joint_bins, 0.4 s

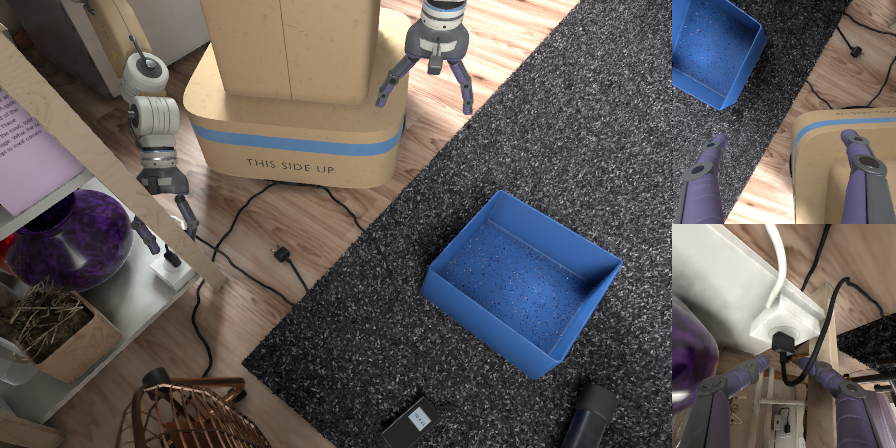R joints 40 13 -57 60 13 -29 -48, 538 -162 139, 67 11 -74, -16 99 0, 33, tips 0 -25 146, 0 24 147. L joints 106 44 -113 136 -73 -25 -91, 304 274 325, 0 0 -100, 0 -100 0, 126, tips 0 75 146, 0 -74 147. Torso joints 28. Camera 902 217 792, -57 -10 -82, -15 99 -1

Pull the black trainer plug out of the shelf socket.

129 126 128 122 127 131 129 67 128 128 128 128 128 128 128 128 128 128 128 128 128 255 128 128 128 128 128 128 128
